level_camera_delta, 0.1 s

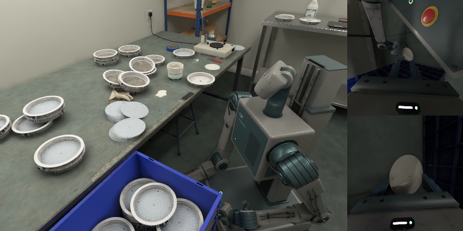R -49 1352 722, -7 89 -45, -47 -43 -77, 92. L 214 1068 587, -51 71 49, 51 71 -49, 26. Camera 1412, 0 59 81, 100 1 0

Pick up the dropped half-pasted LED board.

R497496497495500503498 L500500500500500500500
